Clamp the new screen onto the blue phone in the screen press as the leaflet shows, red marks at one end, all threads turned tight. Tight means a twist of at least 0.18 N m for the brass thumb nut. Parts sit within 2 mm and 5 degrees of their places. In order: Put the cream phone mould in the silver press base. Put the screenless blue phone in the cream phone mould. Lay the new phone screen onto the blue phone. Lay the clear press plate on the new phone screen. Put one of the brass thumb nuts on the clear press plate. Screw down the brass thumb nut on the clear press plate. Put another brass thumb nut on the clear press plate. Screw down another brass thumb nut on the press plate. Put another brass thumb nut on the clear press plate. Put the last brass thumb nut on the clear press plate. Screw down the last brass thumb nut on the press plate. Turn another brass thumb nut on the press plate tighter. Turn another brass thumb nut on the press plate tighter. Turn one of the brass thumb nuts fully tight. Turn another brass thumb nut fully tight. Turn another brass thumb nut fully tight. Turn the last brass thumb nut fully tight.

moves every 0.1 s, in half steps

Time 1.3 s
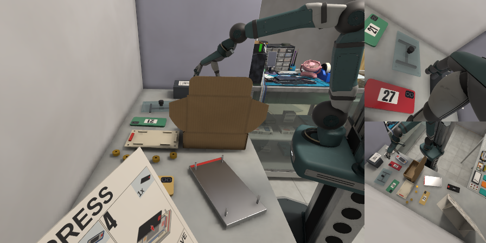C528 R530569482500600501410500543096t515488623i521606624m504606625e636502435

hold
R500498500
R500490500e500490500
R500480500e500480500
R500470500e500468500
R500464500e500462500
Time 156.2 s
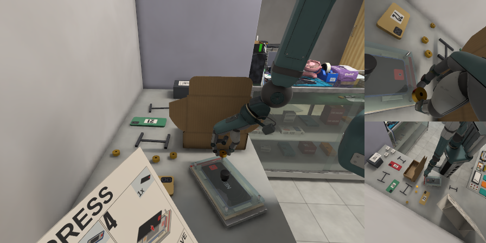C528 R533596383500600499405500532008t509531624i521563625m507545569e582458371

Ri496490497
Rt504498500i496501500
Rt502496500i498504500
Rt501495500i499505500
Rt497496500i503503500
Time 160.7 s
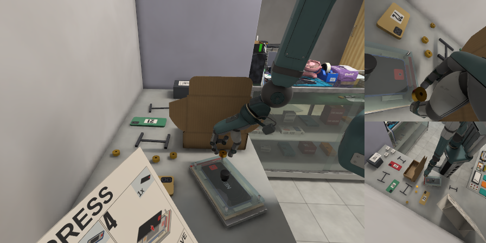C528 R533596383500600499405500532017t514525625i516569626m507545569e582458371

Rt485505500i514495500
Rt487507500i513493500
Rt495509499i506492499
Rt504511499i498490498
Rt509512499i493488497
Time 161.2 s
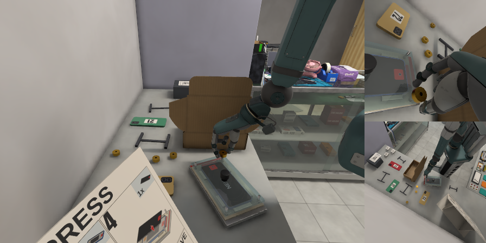C528 R533596383500600499405500532003t500534624i531559625m507545569e582458371

Rt511507500
hold
Rt509506499i495492497
Rt510506498i494492496
Rt510506498i493492497
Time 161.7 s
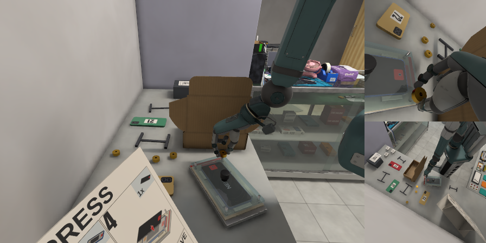C528 R533596383500600499405500532004t504534625i526560626m507545569e582458371

Rt511507497i493492496
Rt512508497i494491496
Rt511510497i495490496
Rt510511497
Rt504499500i497501500
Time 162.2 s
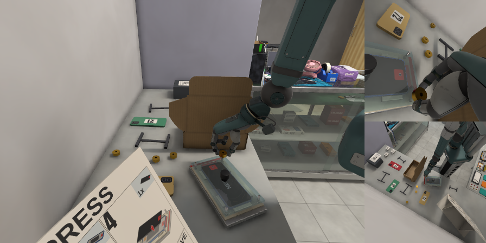C528 R533596383500600499405500532010t513529624i517564625m507545569e582458371

Rt502496500i498503500
Rt501495500i499505500
Rt498496500i502503500
Rt492499500i508501500
Rt486504500i513496500
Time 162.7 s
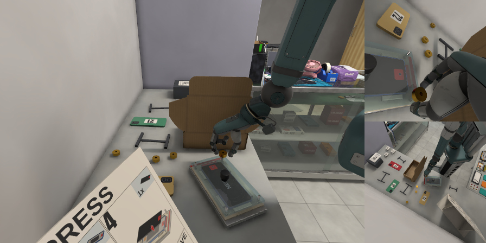C528 R533596383500600499405500532017t512524625i518568625m507545569e582458371

Rt485507500i513493500
Rt491508500i508492500
Rt500510500i501491499
Rt507512499i495489497
Rt509512498i493488496
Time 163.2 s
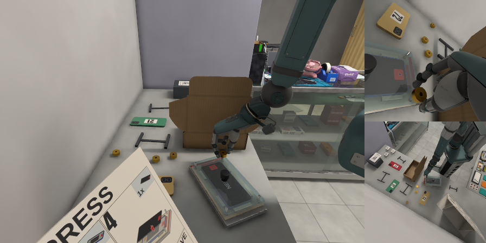C528 R533596383500600499405500532003t500534625i530559625m507545569e582458371

Rt509506499i494492497
Rt510505499
Ri495492497
Rt510506498i494492497
Rt511507498i493492497
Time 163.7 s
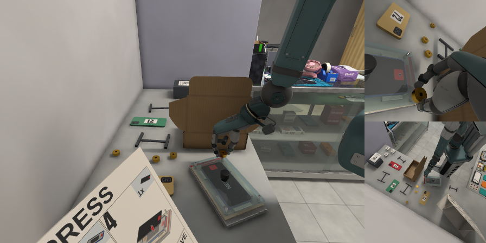C528 R533596383500600499405500532004t504533624i526560626m507545569e582458371

Rt512508497i493492496
R502500501t512509497i495491496
Ri496490496
Rt508511497
Rt502498500i497502500
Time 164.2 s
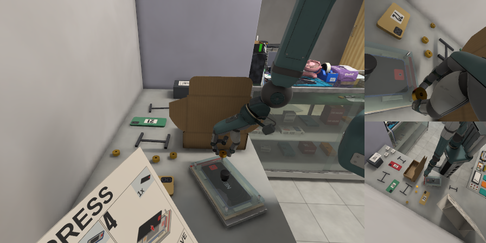C528 R533596383500600499405500532010t514529624i516564625m507545569e582458371

Rt501495500i499505500
Rt499495500i500505500
Rt495497500i506502500
Rt488501500i511498500
Rt485506500i514494500
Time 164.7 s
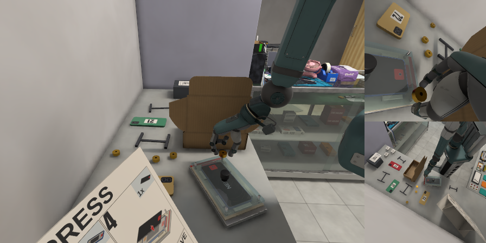C528 R533596383500600499405500532017t509525625i521568625m507545569e582458371

Rt489508500i511492500
Rt497509499i504492499
Rt505511499i497490498
Rt509512499i493488497
Rt509507500i494491498
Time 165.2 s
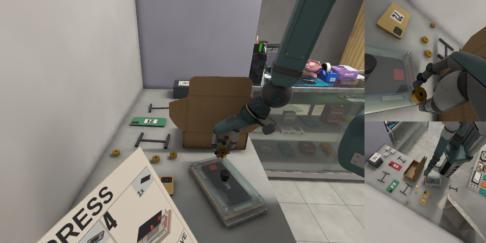C528 R533596383500600499405500532001t502535624i529558625m507545569e582458371

Rt509506499
Rt509506499i495492497
Rt510506498i494492496
Rt511506498i494492496
Rt512507497i494492496
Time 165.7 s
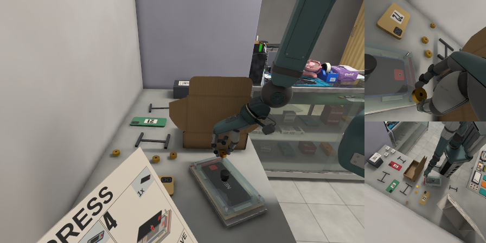C528 R533596383500600499405500532005t505532624i525561625m507545569e582458371

Rt512509497i494491496
Rt511510497i494490497
hold
Rt504499500i497501500
Rt502496500i499504500
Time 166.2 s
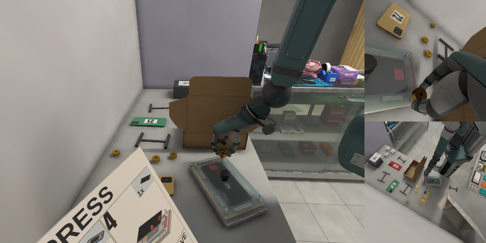C528 R533596383500600499405500532010t515529624i516564626m507545569e582458371

Rt500494500i499505500
Rt497496500i503503500
Rt490500500i509500500
Rt486505500i514495500
Rt486508500i513493500
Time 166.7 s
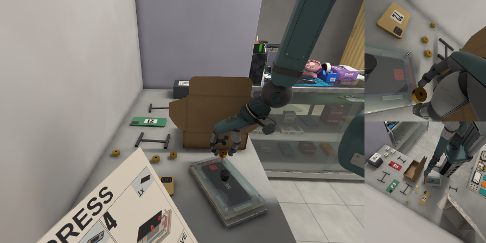C528 R533596383500600499405500532015t506526625i524567626m507545569e582458371

Rt493508499i507492499
Rt501510499i499490498
Rt508512499i494488497
Rt509511499i493489497
Rt509506500i494492498
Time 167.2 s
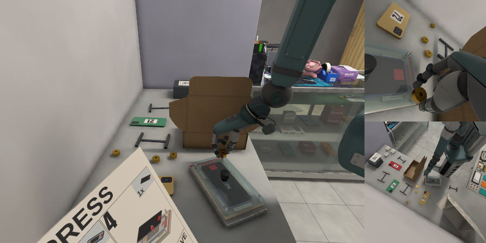C528 R533596383500600499405500532001t502535624i529558625m507545569e582458371

Rt510506499
Rt510505499i495492497
Rt511506498i494492496
Rt511507498i493492496
Rt512508497i494492496
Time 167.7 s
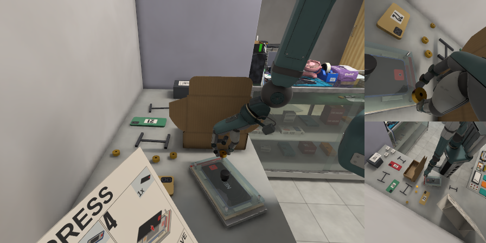C528 R533596383500600499405500532007t506532624i523562626m507545569e582458371

Rt512509497i495490496
Ri496489497
Rt508511497i497489497
Rt502497500i497503500
Rt501494500i499505500
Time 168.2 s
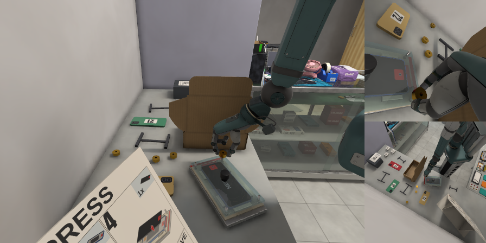C528 R533596383500600499405500532011t515529625i515565626m507545569e582458371

Rt498495500i501504500
Rt493498500i507502500
Rt487503500i512497500
Rt485507500i514494500
Rt490508499i510492499
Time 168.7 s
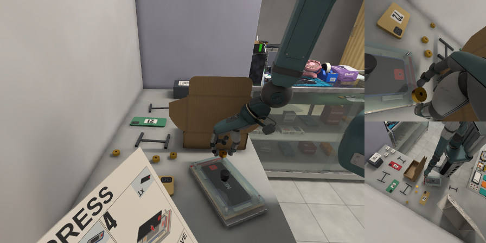C528 R533596383500600499405500532015t506526625i524567626m507545569e582458371

Rt498509500i502491499
Rt506511499i496489498
Rt509512499i493488497
Rt510507499i495491497
Ri495492497
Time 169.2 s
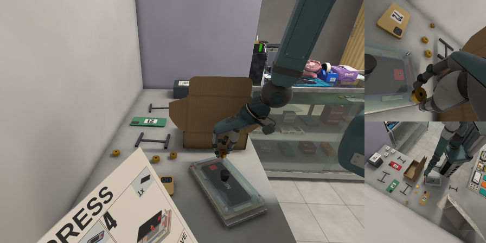C528 R533596383500600499405500532001t502535624i528558626m507545569e582458371

Rt510505499i495492497
Rt511506498i494493496
Rt511506498i493492496
Rt512507497i493492496
Rt511509497i493491496
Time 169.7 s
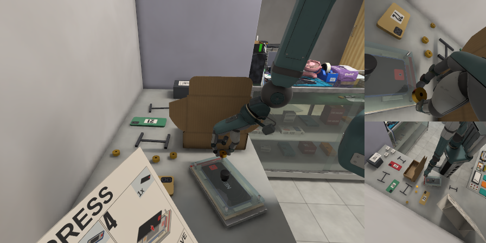C528 R533596383500600499405500532007t506531624i523562625m507545569e582458371

Rt511510497i495490497
Ri497489497
Rt503498500i498501500
Rt501495500i499504500
Rt499495500i500505500
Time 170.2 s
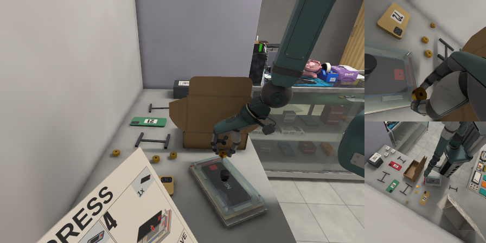C528 R533596383500600499405500532013t515527624i515566626m507545569e582458371

Rt495497500i504503500
Rt489501500i510499500
Rt485505500i514495500
Rt487507500i513493500
Rt495509499i506492499
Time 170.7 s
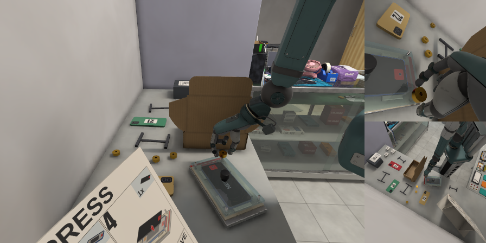C528 R533596383500600499405500532011t500528625i529564626m507545569e582458371

Rt504511499i498490498
Rt509512499i493488497
Rt511507500
hold
Rt509506499i495492497
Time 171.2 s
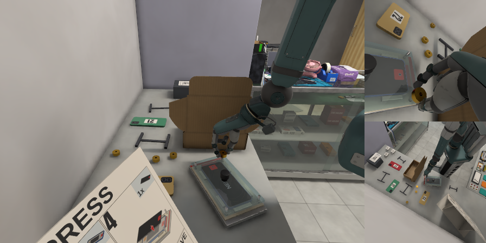C528 R533596383500600499405500532002t503535625i528559625m507545569e582458371

R500502500t510506499i494492497
Rt511506498i493492496
Rt511507497i493492496
Rt512508497i494492496
Rt511510497i495490497
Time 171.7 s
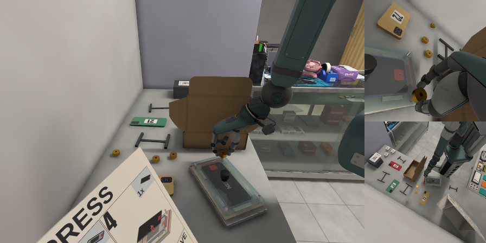C528 R533596383500600499405500532009t508530624i521563625m507545569e581458371

R502500501t510511497i496490497
Rt504499500i496501500
Rt502496500i498503500
Rt501495500i500505500
Rt498496500i502504500
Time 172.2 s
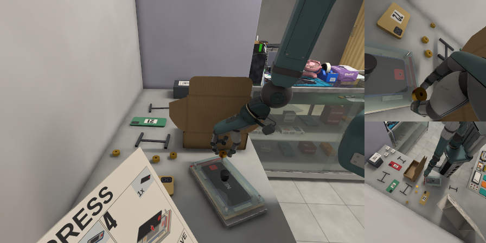C528 R533596383500600499405500532015t515526624i515567626m507545569e581458371

Rt492499500i508501500
Rt487504500i513496500
Rt486507500i514493500
Rt491508499i508492499
Rt500510500i501491499
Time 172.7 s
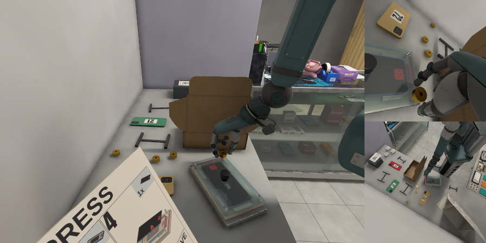C528 R533596383500600499405500532011t501528625i530564626m507545569e581458371

Rt507512499i495489497
Rt509512499i493488497
Rt509506499i494492497
Rt509505499
Rt510505499i495492497
